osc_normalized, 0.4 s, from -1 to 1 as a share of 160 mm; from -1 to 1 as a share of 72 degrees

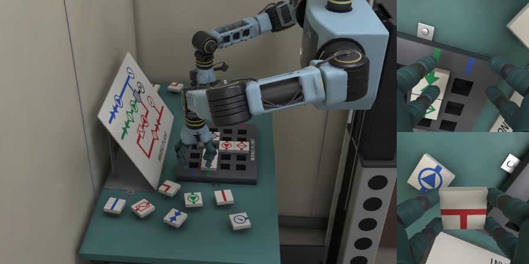R 402 -326 865, 1 -1 -100, -43 90 -2, 43, tips 19 -29 131, 19 30 131, -19 30 131, -19 -29 131. L 424 30 856, 0 0 -100, 98 21 0, 53, tips 18 35 131, 19 -34 131, -19 -34 131, -19 35 131. Base. Camera 384 1282 1808, 2 -83 -56, -100 -2 -1

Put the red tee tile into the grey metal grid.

[-0.497, 0.452, -0.004, -0.002, -0.004, -0.258, 0.50, 0.000, 0.000, 0.000, 0.000, 0.000, 0.000, 0.000, 0.000, 0.000, 0.000, 0.000, 0.000, 0.249, 0.244, -0.005, -0.002, 0.001, 0.463, 0.04, 0.000, 0.000, 0.000, 0.000, 0.000, 0.000, 0.000, 0.000, 0.000, 0.000, 0.000, 0.000, 0.000, 0.000, 0.000]
